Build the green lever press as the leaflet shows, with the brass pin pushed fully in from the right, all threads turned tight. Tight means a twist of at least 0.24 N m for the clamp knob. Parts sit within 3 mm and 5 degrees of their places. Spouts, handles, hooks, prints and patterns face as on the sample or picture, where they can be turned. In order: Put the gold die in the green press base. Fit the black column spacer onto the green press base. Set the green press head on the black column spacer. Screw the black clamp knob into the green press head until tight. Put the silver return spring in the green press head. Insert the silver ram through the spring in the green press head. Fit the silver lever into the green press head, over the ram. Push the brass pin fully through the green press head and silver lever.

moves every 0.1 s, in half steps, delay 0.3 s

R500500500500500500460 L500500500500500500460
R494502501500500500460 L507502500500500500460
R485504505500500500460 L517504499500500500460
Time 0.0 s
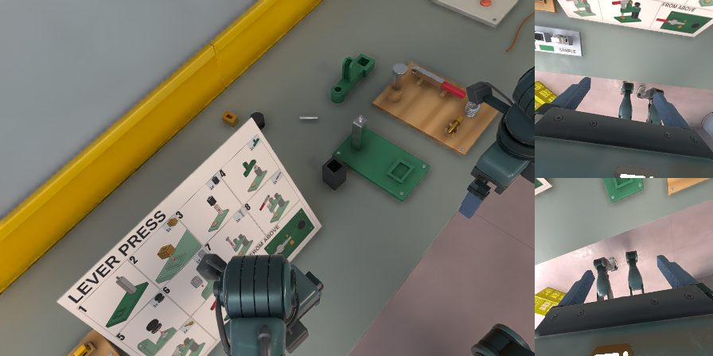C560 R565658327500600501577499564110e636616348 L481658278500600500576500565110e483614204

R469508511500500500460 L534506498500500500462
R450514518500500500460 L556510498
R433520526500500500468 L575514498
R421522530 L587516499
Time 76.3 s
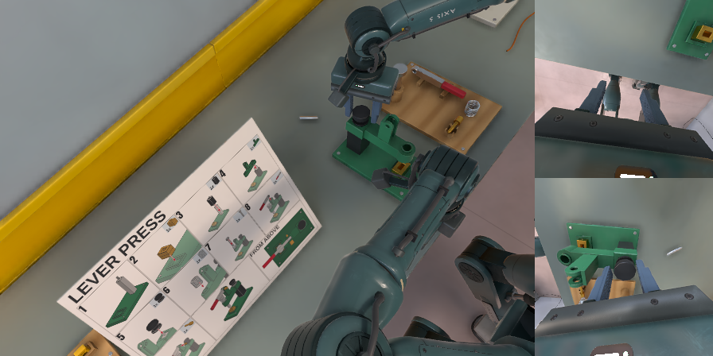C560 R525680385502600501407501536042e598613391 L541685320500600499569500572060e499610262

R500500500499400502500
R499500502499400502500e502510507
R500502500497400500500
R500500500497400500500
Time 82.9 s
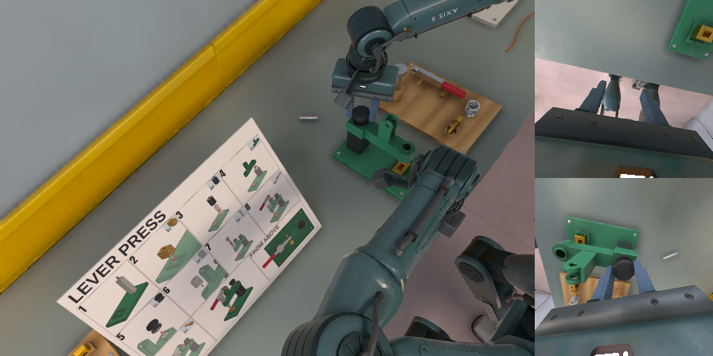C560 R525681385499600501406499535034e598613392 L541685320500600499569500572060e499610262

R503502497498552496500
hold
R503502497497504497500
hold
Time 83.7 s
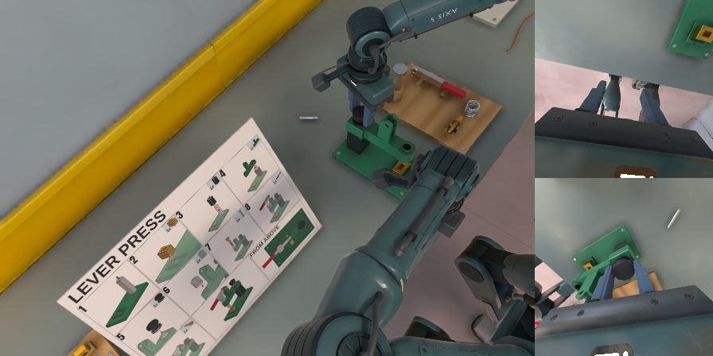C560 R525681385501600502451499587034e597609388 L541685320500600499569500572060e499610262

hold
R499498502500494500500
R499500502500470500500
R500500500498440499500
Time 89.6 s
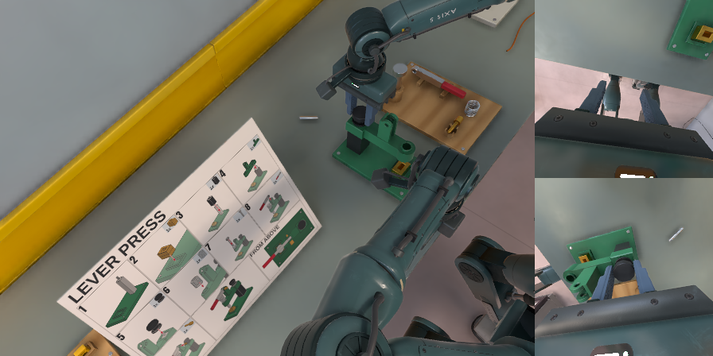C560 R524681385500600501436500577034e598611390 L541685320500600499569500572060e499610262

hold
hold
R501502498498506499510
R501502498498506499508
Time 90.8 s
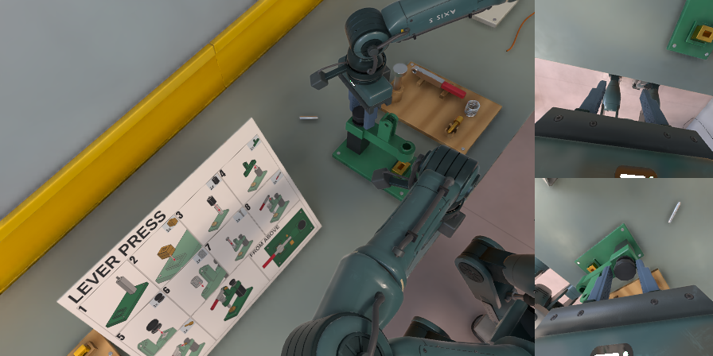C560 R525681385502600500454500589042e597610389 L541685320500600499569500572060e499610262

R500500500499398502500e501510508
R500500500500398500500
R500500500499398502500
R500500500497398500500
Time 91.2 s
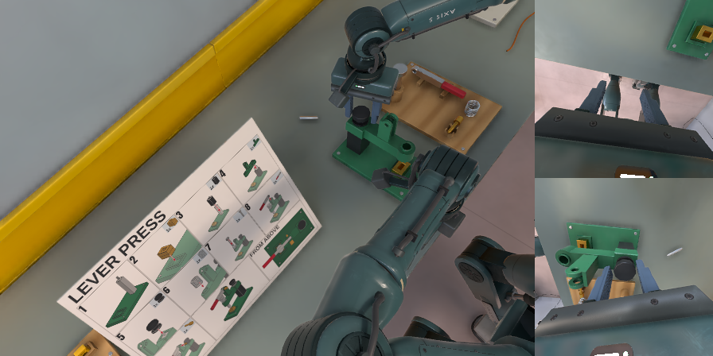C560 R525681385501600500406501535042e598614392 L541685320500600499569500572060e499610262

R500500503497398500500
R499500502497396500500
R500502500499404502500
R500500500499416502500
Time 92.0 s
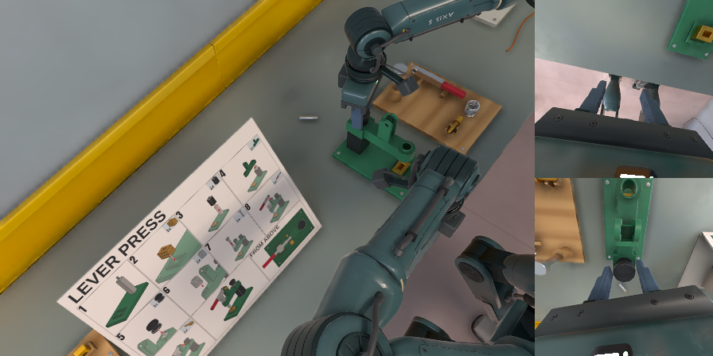C560 R525681385502600500459501409042e598621397 L541685320500600499569500572060e499610262

R500500500500502500460
R500500500500502500460
R500500500500500500461
hold
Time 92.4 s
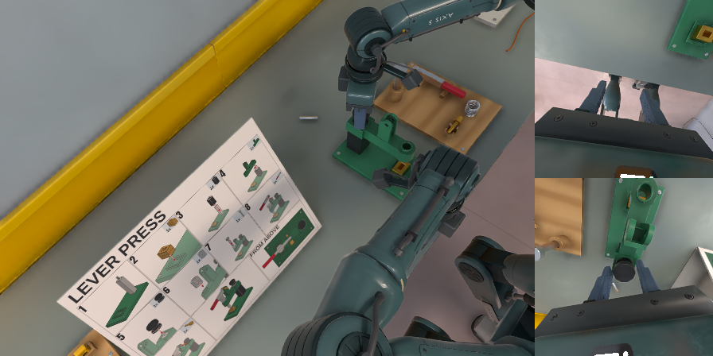C560 R525681385502600501470501405042e598622397 L541685320500600499569500572060e499610262

hold
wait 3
R500500500500516500500
R500500500500532500500
R500500500500542500500
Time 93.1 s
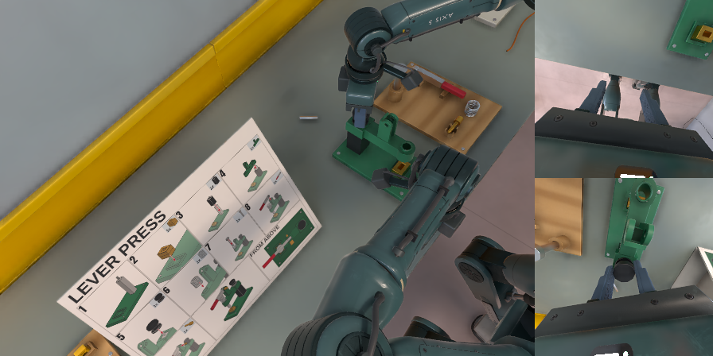C560 R525681385502600501470501405034e598622397 L541685320500600499569500572060e499610262

R500500500501542498500
R500500500501530498500
hold
hold
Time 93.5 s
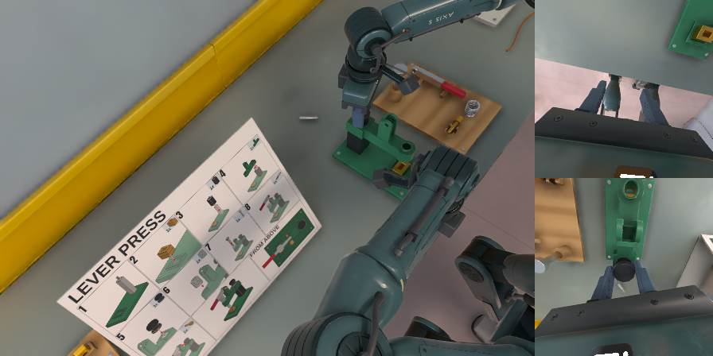C560 R525681385502600500452501412035e598621397 L541685320500600499569500572060e499610262

hold
hold
R499500502
R497500503
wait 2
R497500503502524501500
R497500503502542501500e501486493
R499500502502548501500
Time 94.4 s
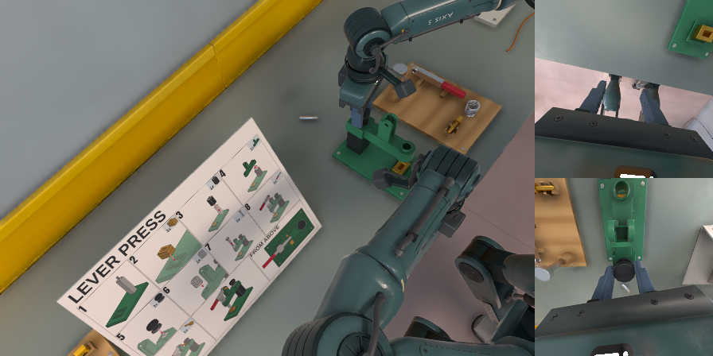C560 R525681385502600500446501416034e598621396 L541685320500600499569500572060e499610262

R500500503501548498500
R502500501501532498500
hold
R500500503500508500500
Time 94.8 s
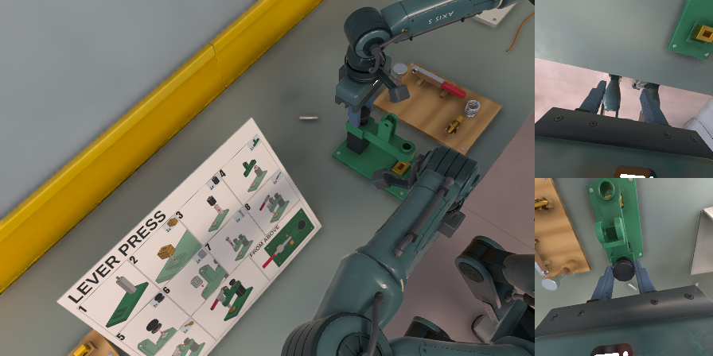C560 R525681385501600500429501430035e598619395 L541686320500600499569500572060e499610262

hold
R500500503500508500500
R500500503502520501500
R500500503503534500500
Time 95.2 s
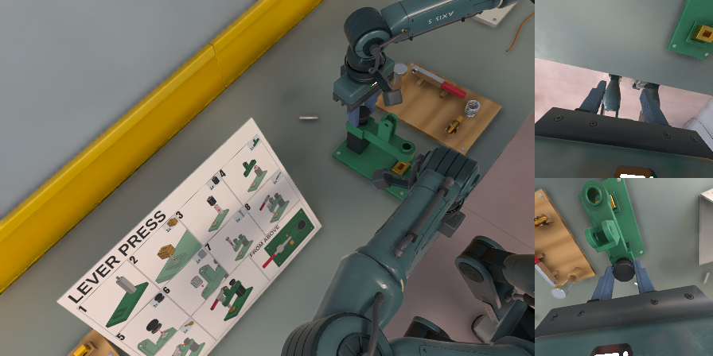C560 R525681385502600500421502439034e598619395 L541685320500600499569500572060e499610262

R500500503501542498500
R500500503500544500500
R500500503500530500500
hold
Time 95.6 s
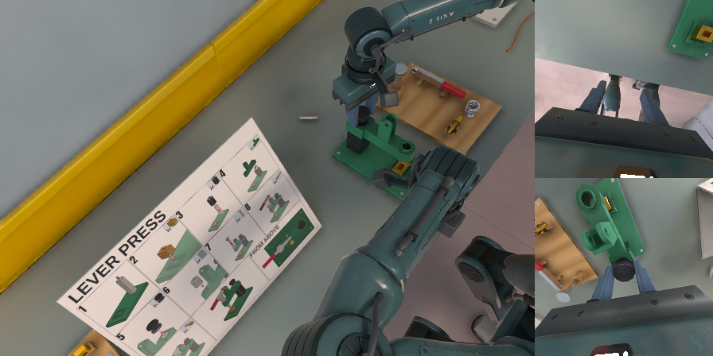C560 R525681385501600501414502448035e598618395 L541685320500600499569500572060e499610262

hold
R500500503503506500513
hold
R500500503500504500500
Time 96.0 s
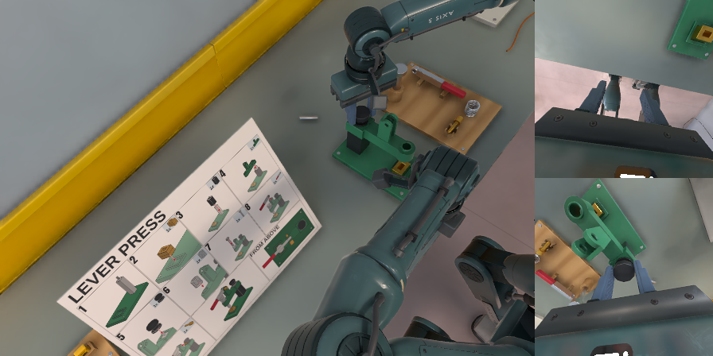C560 R525681385502600500407501465034e598618394 L541685320500600499569500572060e499610262

hold
hold
hold
hold
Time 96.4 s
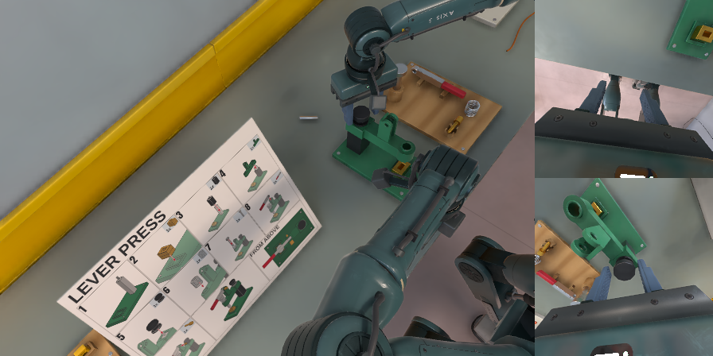C560 R525681385501600500406501466047e598617394 L541685320500600499569500572060e499610262

hold
R500502497
hold
R501500498
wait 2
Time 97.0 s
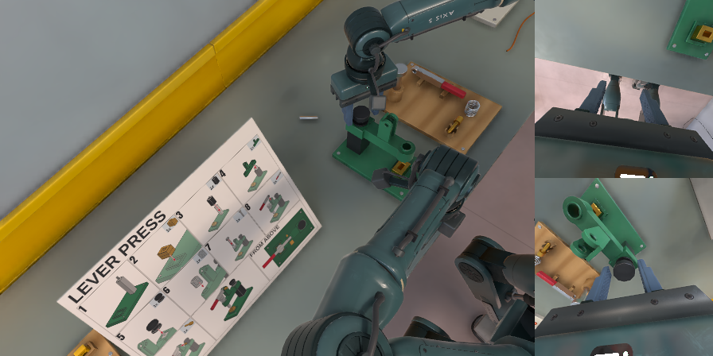C560 R525681385501600500406501467047e598618394 L541685320500600499569500572060e499610262

R499486502
R499472502
R504460501500502500500
R516456503501506498503
R538468510500514500500
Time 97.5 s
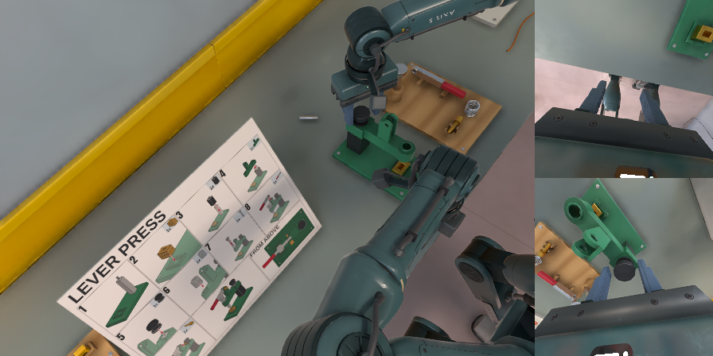C560 R525680385501600500406501467047e598617394 L541685320500600499569500572060e499610262

R563490515500524500500
R583510522500532500500
R595524523500534500500
R601534525500536500500e591488533
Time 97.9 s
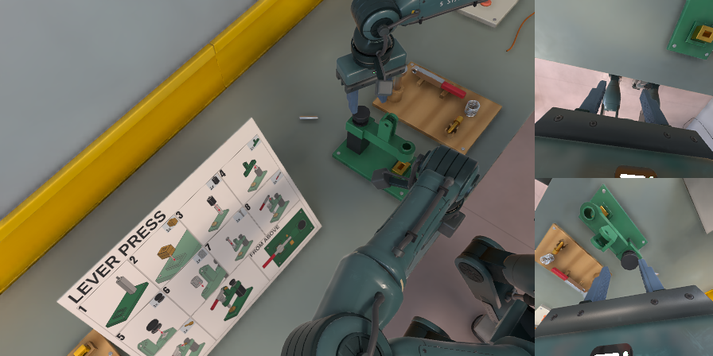C560 R529672386501600500404502472050e603613395 L541685320500600499569500572060e499610262

R599540524500536500500
R598542523500536500500
R598544523500536500500
R598544523500536500500e592534529
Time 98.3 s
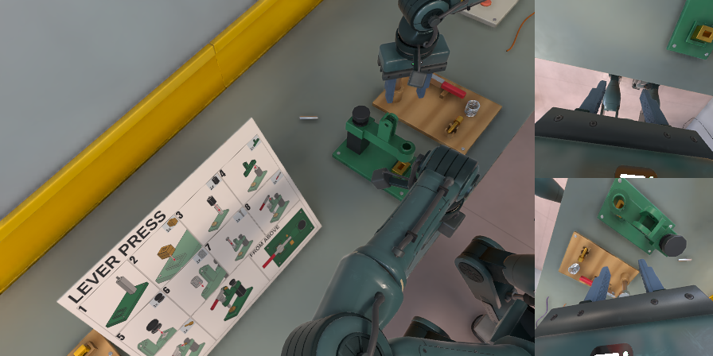C560 R549677391501600500400501498050e622609403 L541686320501600499569500572060e499610262

R595542523500536497500e594558533
R588540523500532497500e588558523
R574534520500528500500e580556513
R554522513500520500500e559544507
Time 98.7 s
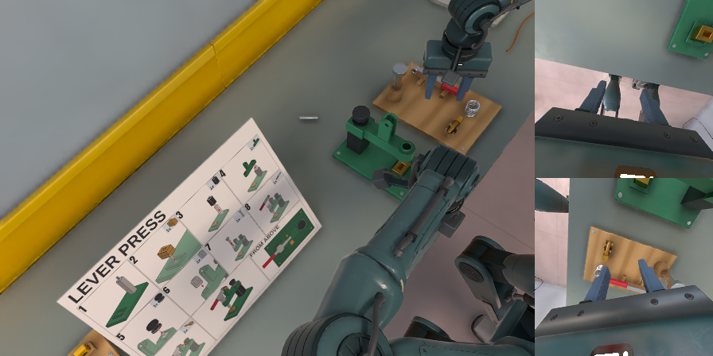C560 R571686396500600500403499526050e643613409 L541685320500600499569500572060e499610262

R531514510501512498500
R515506504
R504502501
hold
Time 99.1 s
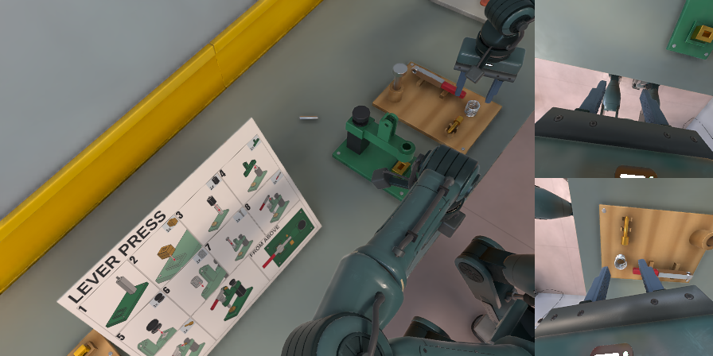C560 R587694400499600500411500545050e660625413 L541685320500600499569500572060e499610262

hold
hold
hold
hold
R500510500
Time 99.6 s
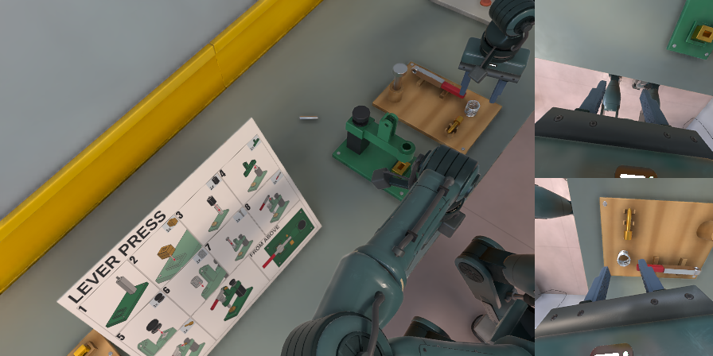C560 R589695401500600500412500547050e662626413 L541685320500600499569500572060e499610262

R502522501499500502489
R502534501
R503542500
R500538500e496524507
R500526500e502524507
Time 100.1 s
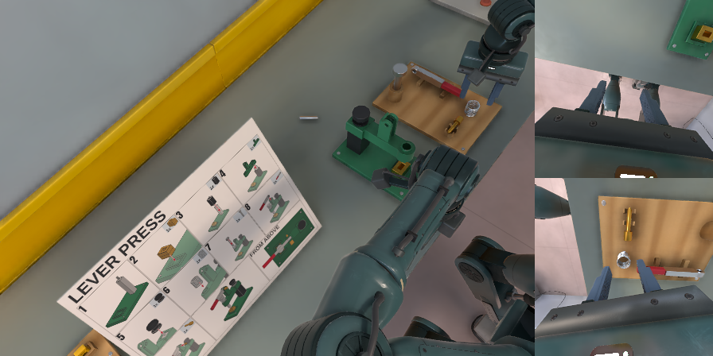C560 R589698401500600500412500547041e662627413 L541685320500600499569500572060e499610262

R500514500
hold
R500500500
R500500500500500500482
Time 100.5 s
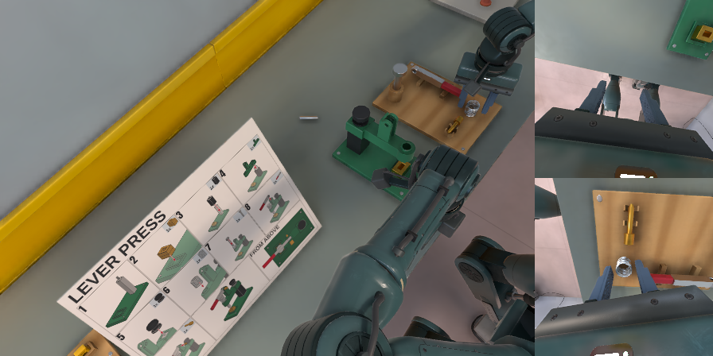C560 R590705401500600500412500547039e661631415 L541685320500600499569500572060e499610262

hold
hold
hold
hold
R500500500500500500493
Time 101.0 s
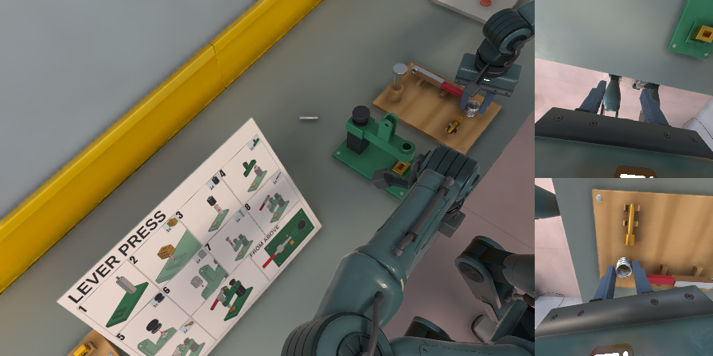C560 R589705401500600500412500547027e661632415 L541685320500600499569500572060e499610262

R500500500500500500504
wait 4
R500490500
R498478499
R486466489500494500500
R471458479500486500500
R454454465500478500500
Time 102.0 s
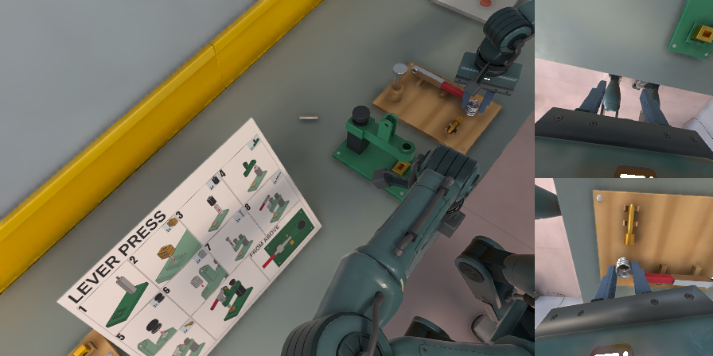C560 R589704401500600500412500547027e661632415 L541685320500600499569500572060e499610262

R441450455500474500500
R434450448500470500500
R431450446499468502500e420460487
R432452447499468502500
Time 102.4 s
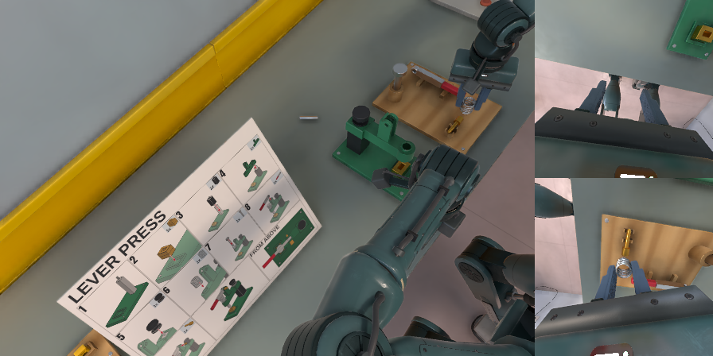C560 R582694395500600500407500536027e655627415 L541685320500600499569500572060e499610262

R432452447500468500500
R432452447500468500500
R429454447500468503500
R431460449500468503500
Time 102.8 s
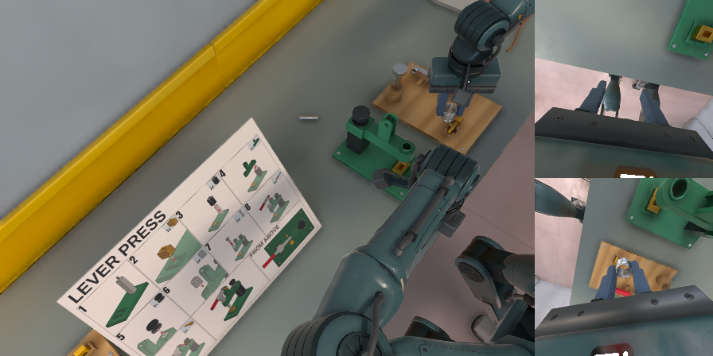C560 R567683383500600500401500512027e638619412 L541685320500600499569500572060e499610262

R437470451500470500500
R450490459500472500500
R466508472500476500500
R480518486499484502500
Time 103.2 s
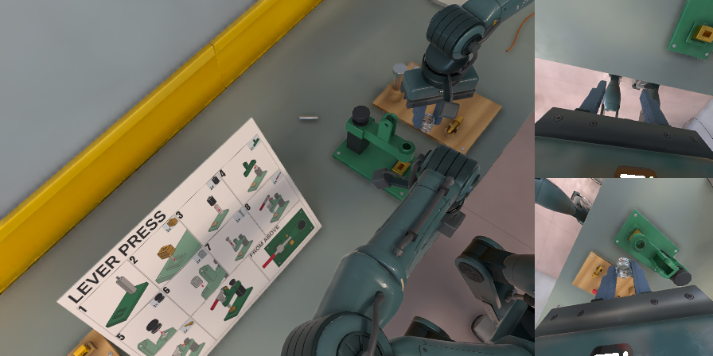C560 R552674371500600500401500487027e620614406 L541685320500600499569500572060e499610262

R492522494499492502500
R498514499
hold
hold
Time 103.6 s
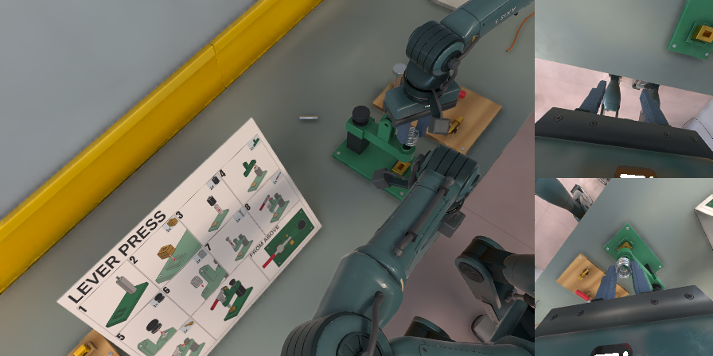C560 R545675366500600500404500472027e611615402 L541685320500600499569500572060e499610262

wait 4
R500508500
R500514500
R500518500503502500500
R499518502
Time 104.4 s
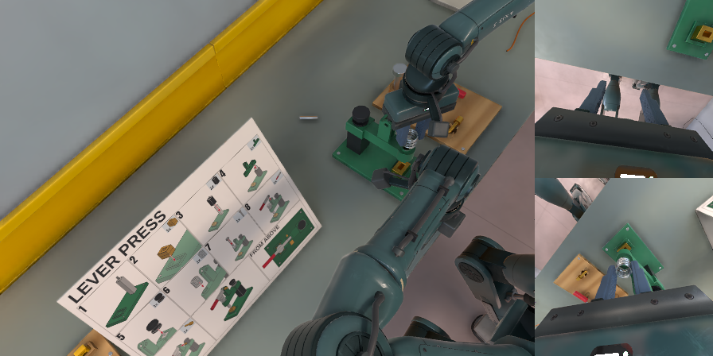C560 R545677366500600500404500472027e610616402 L541685320500600499569500572060e499610262

R499516502
R500514500
hold
hold
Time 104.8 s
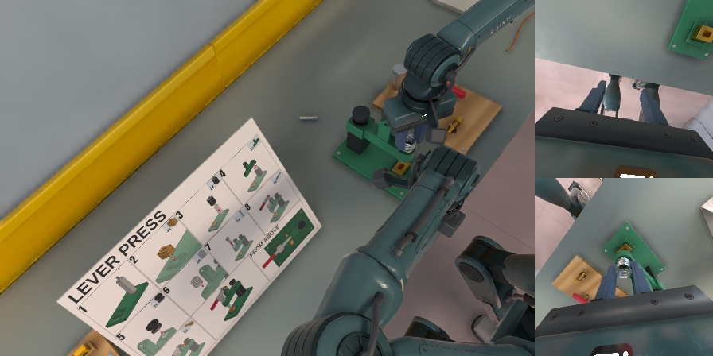C560 R545681366500600502404500473027e610617402 L541685320500600499569500572060e499610262

R501504498
R501502498
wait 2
R501502498498500499512
hold
R500500500
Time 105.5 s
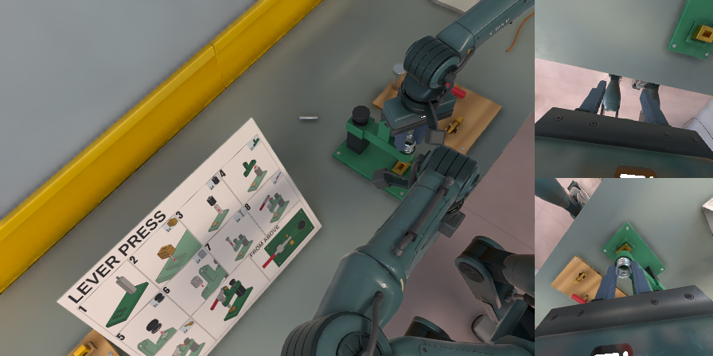C560 R544681366500600502404500473027e609617402 L541686320500600499569500572060e499610262

hold
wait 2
R500486500
R499470502
R499444504e510472490
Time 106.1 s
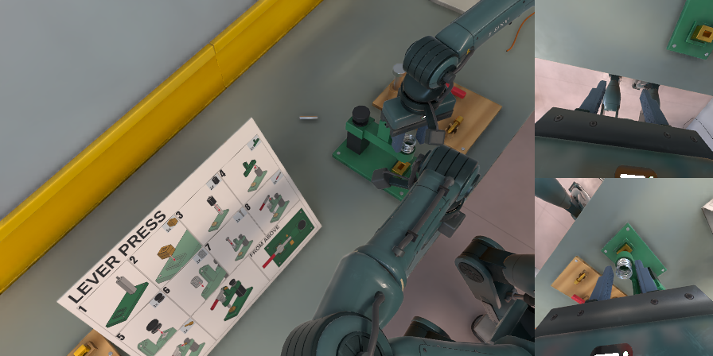C560 R545681366500600501404500473039e609618403 L541685320500600499569500572060e499610262

R501426508500502500516
R504428524500508500500
R506444543500512500500
R506476565500518500500
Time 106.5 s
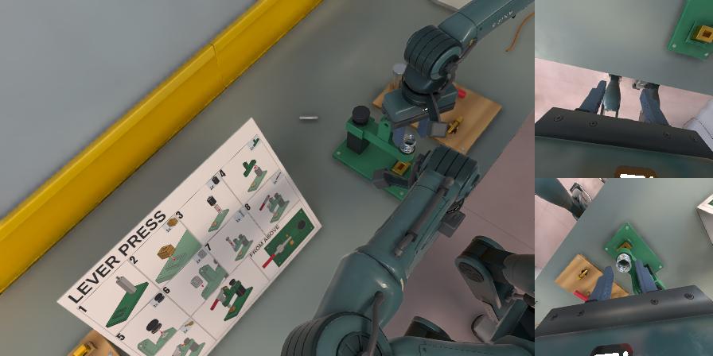C560 R545675367500600501404500473039e610614402 L541685320500600499569500572060e499610262

R508506584500524500500
R511528597500528500500
R511536600500528500500
R510540601500530500500
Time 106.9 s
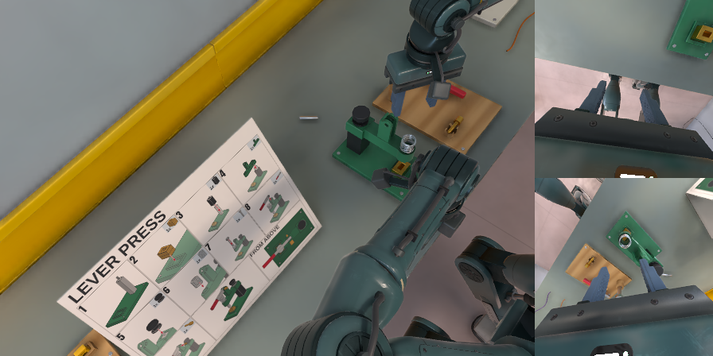C560 R546663375500600501402500482055e616611402 L541685320500600499569500572060e499610262

R511538597500528500500
R512536590501526498500
R509530580501524498500
R506522556500516500500
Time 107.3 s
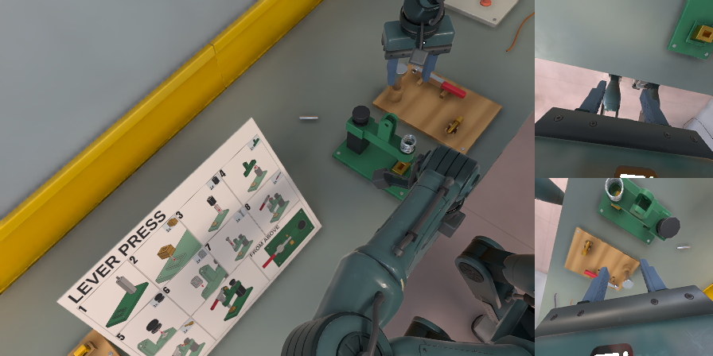C560 R548670398500600500400500504055e623617408 L541685320500600499569500572060e499610262

R503512534502510501500
R502506517
hold
hold
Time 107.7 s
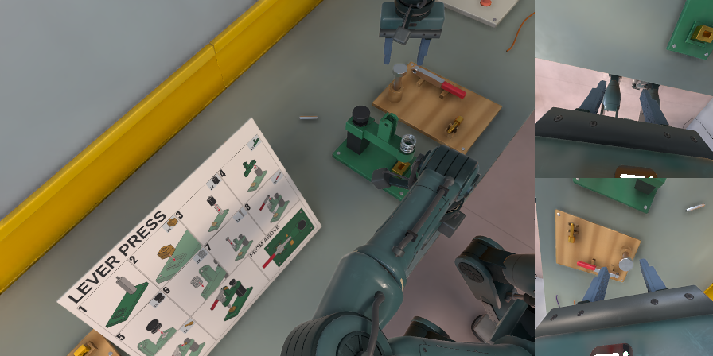C560 R550676414500600499402500521055e625622411 L541685320500600499569500572060e499610262

hold
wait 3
R500510500
R498522499500500500489
R500534497
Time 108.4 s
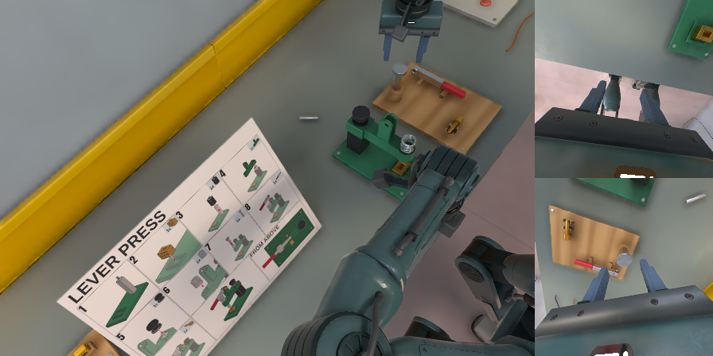C560 R550677417500600500403500523055e625622411 L541685320500600499569500572060e499610262

R501540498e500510503
R502536501497500500500e499506502
R500524500e497508503
R498514499500500500500
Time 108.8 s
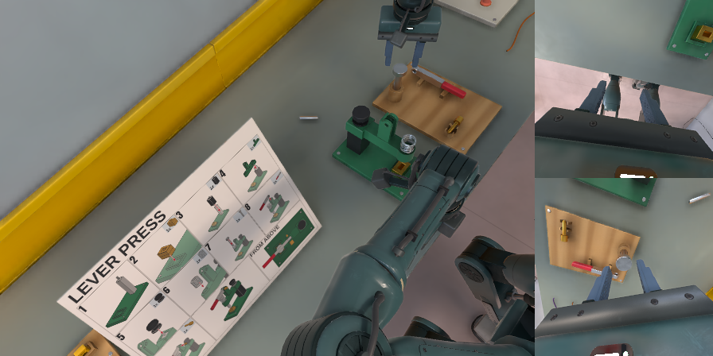C560 R550681416500600500403500523044e625624412 L541685320500600499569500572060e499610262

hold
hold
R500500500500500500460
R500500500500500500460
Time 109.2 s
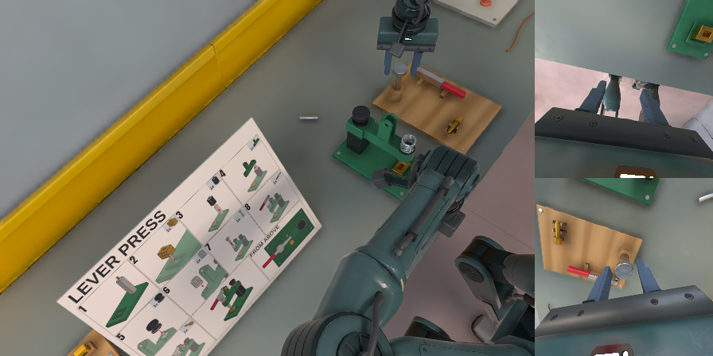C560 R550687416500600499403500523044e625625412 L541685320500600499569500572060e499610262

R500500500500500500460
R500500500500500500466
hold
hold
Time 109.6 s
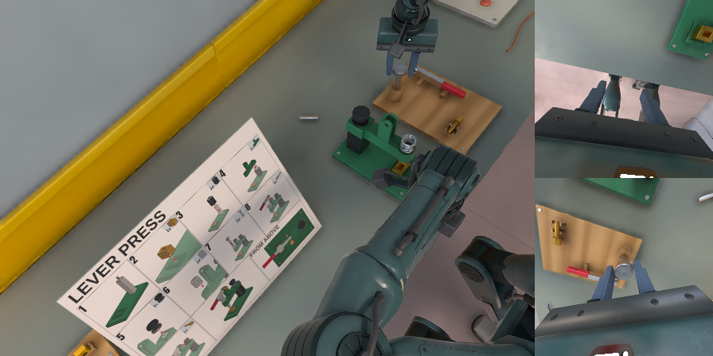C560 R550687416500600500403500523030e625625412 L541685320500600499569500572060e499610262

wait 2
R500486500
R500470500
R500446500
R498426496
R495418478500494500500
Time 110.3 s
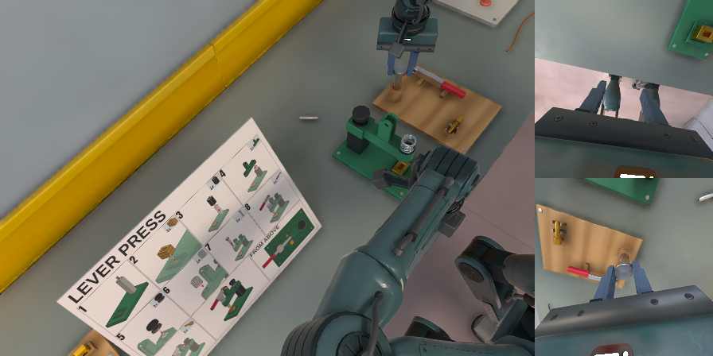C560 R550686416500600499403500523029e625625412 L541686320500600499569500572060e499610262

R494416457500488500500
R494422435500484500500
R491428420500482500500
R490436414500480500500
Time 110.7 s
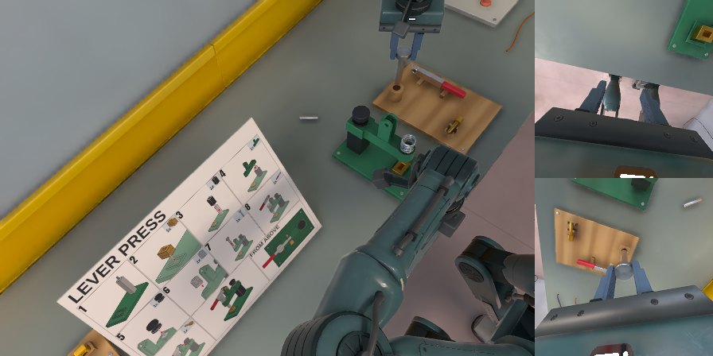C560 R550672414500600499402500521029e625619410 L541685320500600499569500572060e499610262

R491442410500478500500
R491446407500476500500
R489450406500476500500
R489464406500474500500e474472466
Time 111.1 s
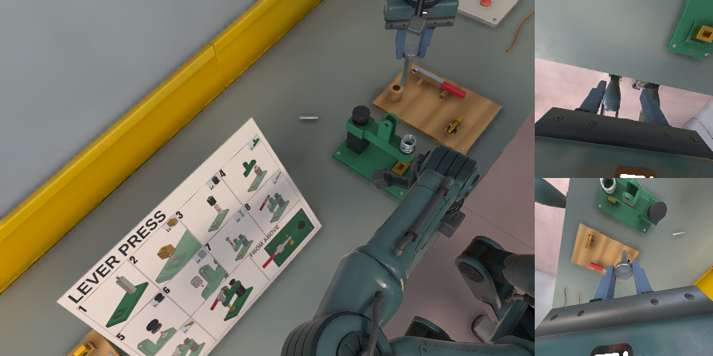C560 R548656398500600500400500507029e622612405 L541685320500600499569500572060e499610262

R490484411499474502500e474478471
R492512431499476502500
R494534457500482500500
R498538480498488499500
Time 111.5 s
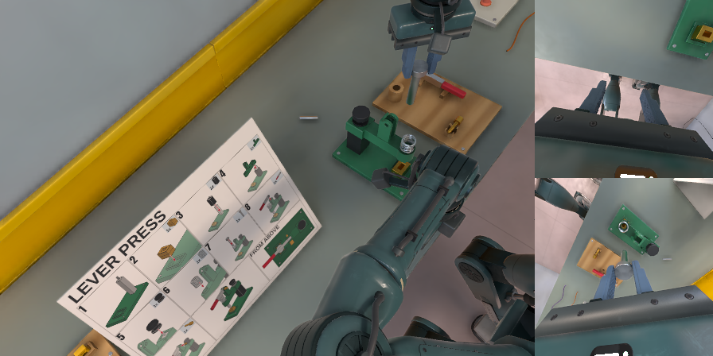C560 R546646377500600501401500488029e616605398 L541686320500600499569500572060e499610262

R501530493500492500500
R500516500
R500504500
R500500500
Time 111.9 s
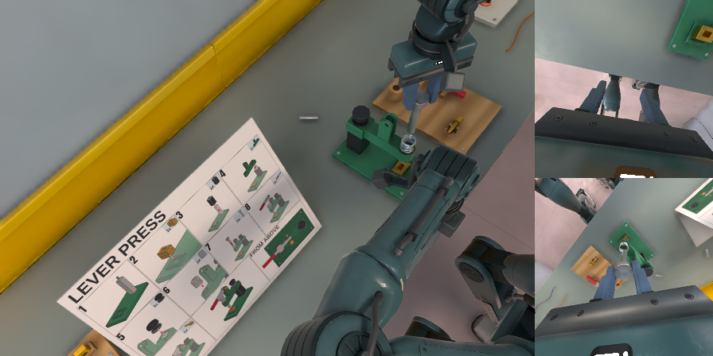C560 R545651366500600500403500474029e612605396 L541686320500600499569500572060e499610262

hold
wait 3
R500510500497500500500
R500522500496502499500
R502532501
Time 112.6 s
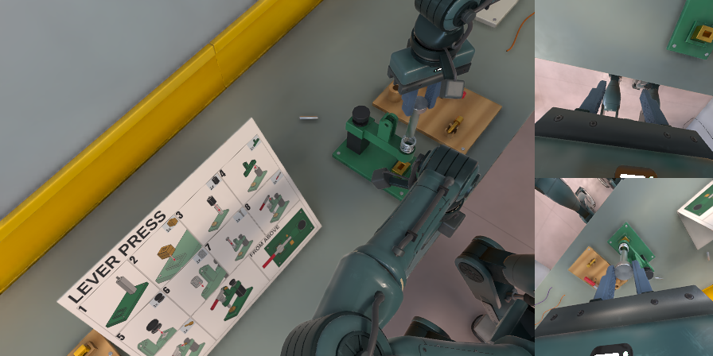C560 R545653366500600501404500473029e612606397 L541685320500600499569500572060e499610262

R500536500
R500534500
R500530500
R500536500
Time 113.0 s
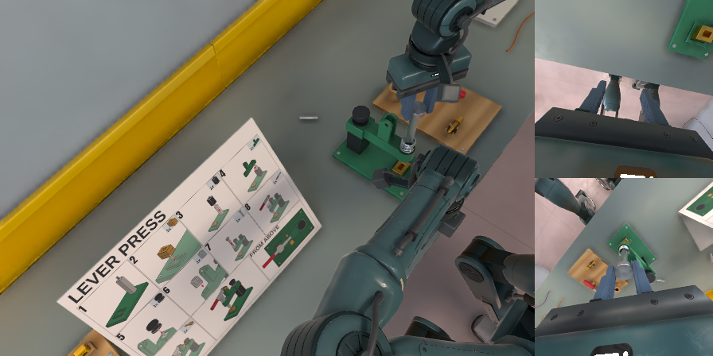C560 R545658366500600499404500474029e612608399 L541685320500600499569500572060e499610262

R501546498
R501552498
R498550499
R498536499
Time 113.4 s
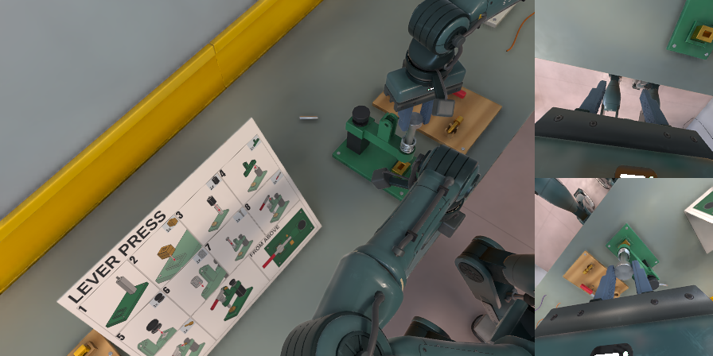C560 R545666366500600499404500473029e611611400 L541685320500600499569500572060e499610262

R501522498
hold
hold
hold
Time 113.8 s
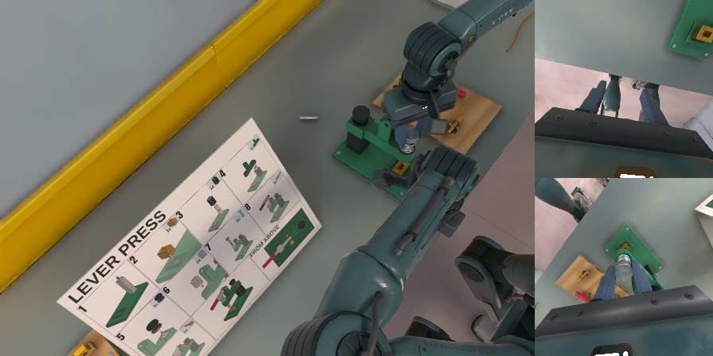C560 R544676366501600499404500473029e610615402 L541685320500600499569500572060e499610262

hold
R500500500500500500514
hold
hold
hold
